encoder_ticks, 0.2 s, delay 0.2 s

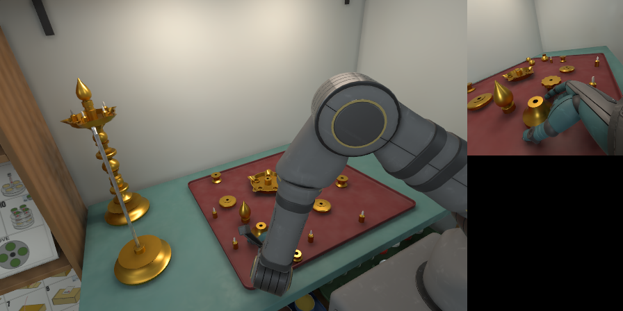R joints -51 47 4 120 94 -66 53, 415 177 872, 81 11 -57, 13 -99 0, 48, tips 15 -2 104, 14 80 105, 5 36 62. Torso joints 588. Base. Camera -24 417 1378, 82 -33 -47, -42 -90 -10
1473,2581,2098,3414,3123,1293,2648,48,15,-2,104,14,80,105,5,36,62,588,0,0,2048

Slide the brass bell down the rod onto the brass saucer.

1473,2583,2097,3413,3121,1295,2648,37,13,3,104,13,68,105,5,36,62,588,0,0,2048
